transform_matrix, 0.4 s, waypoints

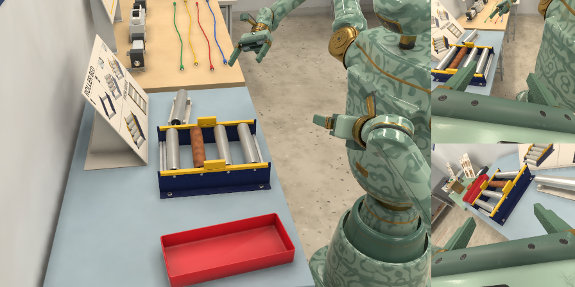R 346 -450 192, 69 62 -37, 50 -78 -37, 110. L 362 121 290, -10 -91 -40, -95 21 -23, 95. Camera 936 873 879, -28 -77 -58, -94 35 -2
right matrix: 0.516 0.503 0.693 0.346 -0.069 -0.782 0.619 -0.450 0.854 -0.367 -0.369 0.192; gripper: 0.110
left matrix: -0.293 -0.950 -0.102 0.362 -0.354 0.207 -0.912 0.121 0.888 -0.231 -0.397 0.290; gripper: 0.095

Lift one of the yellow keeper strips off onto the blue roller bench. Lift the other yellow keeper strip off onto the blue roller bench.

right matrix: 0.622 0.641 0.450 0.445 -0.063 -0.532 0.845 -0.412 0.780 -0.554 -0.290 0.158; gripper: 0.034
left matrix: 0.013 -0.998 0.064 0.421 -0.571 -0.060 -0.819 0.067 0.821 -0.026 -0.571 0.256; gripper: 0.034
